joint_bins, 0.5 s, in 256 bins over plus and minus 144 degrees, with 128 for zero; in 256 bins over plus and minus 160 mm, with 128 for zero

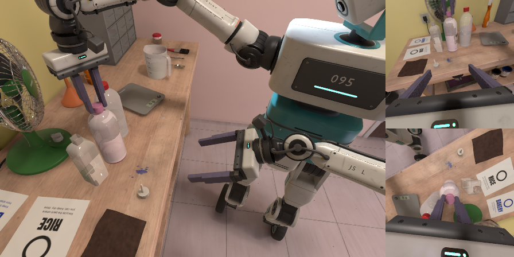R joints -17 122 7 71 -58 89 93, 407 -583 228, 0 0 -100, 96 -26 0, 30. L joints 83 4 -96 103 45 -32 -137, 374 -272 126, 18 -85 -50, -98 -20 0, 119. Torso joints 384. Camera 708 -153 601, -65 -28 -71, -43 90 4

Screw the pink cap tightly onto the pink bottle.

128 128 128 128 128 128 128 99 128 128 128 128 128 128 128 238 128
